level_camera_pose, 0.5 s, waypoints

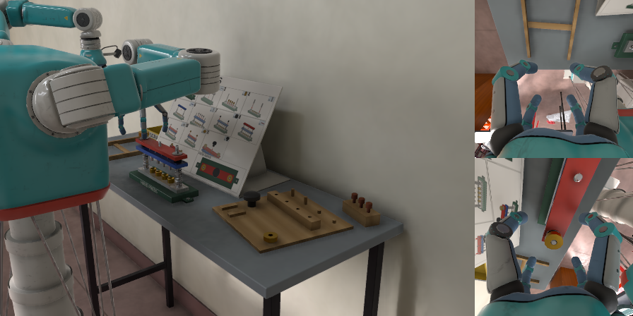R -264 363 1323, 0 100 -1, -98 0 -20, 99, tips 0 -57 123, 55 0 123, 0 55 123, -55 0 123. L -448 288 1523, 0 100 0, 99 0 -12, 67, tips 0 40 123, 40 0 123, 0 -40 123, -41 0 123. Base. Camera 506, 0 32 95, 100 1 0
R434591581500600499402500480099t500500500i500500500m500500500r500500500 L388572631500600500599500488067t500500500i500500500m500500500r500500500 B500500500

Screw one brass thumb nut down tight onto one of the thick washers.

R434591581500600499468499405066t500514500i478500500m500479500r521500500 Li501500500
